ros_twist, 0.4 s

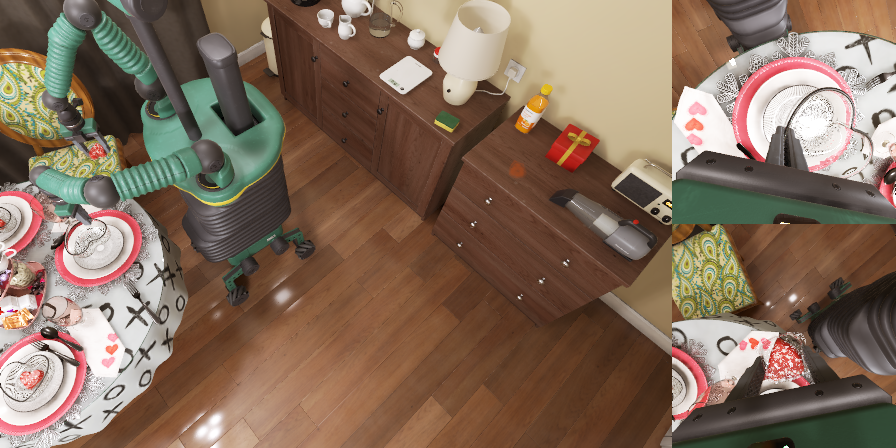R 349 -234 202, 0 0 -100, -91 40 0, 62. L 519 -52 101, 4 8 -100, 55 83 8, 4. Base. Camera 216 1070 1436, -28 -36 -89, -79 61 0

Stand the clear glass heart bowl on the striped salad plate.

right_twist: {linear: {x: 0.000, y: 0.000, z: 0.000}, angular: {x: 0.00, y: 0.00, z: 0.00}}
right_gripper: {position: 0.062}
left_twist: {linear: {x: 0.004, y: -0.006, z: -0.163}, angular: {x: 0.01, y: -0.01, z: -0.03}}
left_gripper: {position: 0.000}
cmd_vel: {linear: {x: 0.000, y: 0.000}, angular: {z: 0.000}}
